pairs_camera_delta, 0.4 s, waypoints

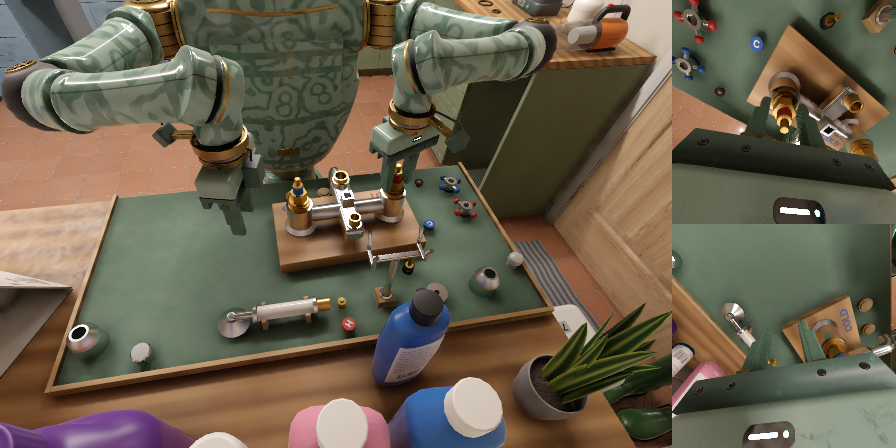R -147 -12 534, -2 65 76, 8 -76 65, 39. L 111 -80 626, -3 64 76, -84 40 -37, 37. Base. Camera 1440, 3 -65 -76

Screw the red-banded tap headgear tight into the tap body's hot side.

R: position x=+0 y=+0 z=+0 | L: position x=-1 y=+0 z=+0 rotation rx=+1.5 ry=-31.9 rz=-38.2 | base forward=+0 left=+0 turn_left=+0.0
